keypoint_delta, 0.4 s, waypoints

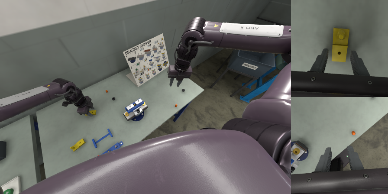R 174 445 379, 0 100 -1, 100 0 -4, 33. L -390 648 292, 0 100 0, -10 0 100, 46. Base. Camera 677, 0 84 54, 100 0 0

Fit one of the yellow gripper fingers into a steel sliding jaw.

R500500500 L500513499 B500500500
